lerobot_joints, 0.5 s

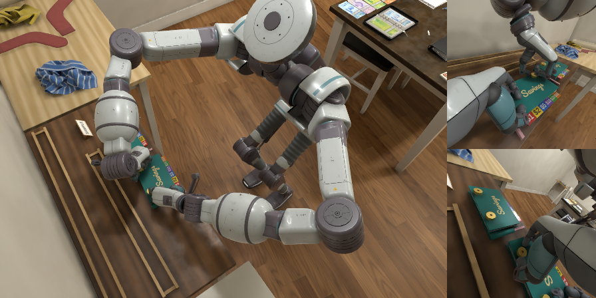R joints 138 23 -111 87 118 -107 -152, 707 -98 27, 1 0 -100, -85 -53 -1, 19, tips 24 31 133, 25 85 135, 9 54 92. L joints 143 50 -124 113 127 -18 11, 666 30 23, -35 -53 -77, -83 55 0, 6, tips 26 -40 132, 26 -78 134, 9 -54 91. Torso joints 276. Camera 874 633 1218, -34 -43 -83, -80 60 1
{"right_j1.pos": 137.6, "right_j2.pos": 23.5, "right_j3.pos": -110.6, "right_j4.pos": 86.6, "right_j5.pos": 118.3, "right_j6.pos": -107.4, "right_j7.pos": -152.1, "right_grip.pos": 16, "right_thumb_x.pos": 23.8, "right_thumb_y.pos": 30.8, "right_thumb_z.pos": 133.2, "right_index_x.pos": 25.3, "right_index_y.pos": 85.3, "right_index_z.pos": 135.2, "right_middle_x.pos": 8.8, "right_middle_y.pos": 54.1, "right_middle_z.pos": 92.4, "left_j1.pos": 142.8, "left_j2.pos": 49.8, "left_j3.pos": -124.1, "left_j4.pos": 113.4, "left_j5.pos": 127.2, "left_j6.pos": -18.3, "left_j7.pos": 11.1, "left_grip.pos": 5, "left_thumb_x.pos": 25.8, "left_thumb_y.pos": -39.8, "left_thumb_z.pos": 132.2, "left_index_x.pos": 26.3, "left_index_y.pos": -77.8, "left_index_z.pos": 134.5, "left_middle_x.pos": 8.7, "left_middle_y.pos": -54.4, "left_middle_z.pos": 91.4, "t1.pos": 275.7}

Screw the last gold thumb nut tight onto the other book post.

{"right_j1.pos": 137.6, "right_j2.pos": 23.4, "right_j3.pos": -110.8, "right_j4.pos": 86.7, "right_j5.pos": 118.0, "right_j6.pos": -107.3, "right_j7.pos": -151.7, "right_grip.pos": 10, "right_thumb_x.pos": 23.8, "right_thumb_y.pos": 34.8, "right_thumb_z.pos": 133.2, "right_index_x.pos": 25.3, "right_index_y.pos": 80.3, "right_index_z.pos": 135.2, "right_middle_x.pos": 8.8, "right_middle_y.pos": 54.5, "right_middle_z.pos": 92.1, "left_j1.pos": 142.4, "left_j2.pos": 49.8, "left_j3.pos": -124.2, "left_j4.pos": 113.3, "left_j5.pos": 127.1, "left_j6.pos": -18.2, "left_j7.pos": 11.0, "left_grip.pos": 6, "left_thumb_x.pos": 23.7, "left_thumb_y.pos": -38.5, "left_thumb_z.pos": 132.9, "left_index_x.pos": 26.7, "left_index_y.pos": -78.2, "left_index_z.pos": 134.9, "left_middle_x.pos": 8.7, "left_middle_y.pos": -54.5, "left_middle_z.pos": 90.7, "t1.pos": 275.5}
